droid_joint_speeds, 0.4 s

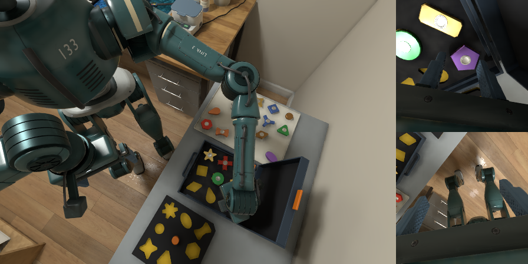R joints 101 14 -80 105 -76 99 -87, 353 9 293, 0 0 -100, 0 -100 0, 110. L joints 79 36 -97 67 87 -74 113, 564 261 44, 0 0 -100, 99 -15 0, 49. Torso joints 412. Base. Camera 517 155 731, -32 18 -93, 47 88 1

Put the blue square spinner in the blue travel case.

[0.00, 0.00, 0.00, 0.00, 0.00, 0.00, 0.00, 0.00, 0.03, 0.69, 0.03, 0.71, -0.07, -0.04, 0.02, 0.55, 0.000, 0.000, 0.000, 0.000]
